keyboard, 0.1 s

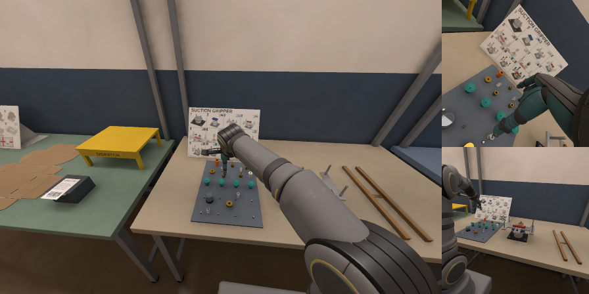R 19 393 451, -3 100 1, 8 0 100, 60, tips 12 -10 103, 13 89 104, 5 37 63. Base. Camera 563, 0 57 82, 100 0 0

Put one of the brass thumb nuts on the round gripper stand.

> d1 f11 s8 q2 x18 thumb 0 6 0 index 0 -4 0
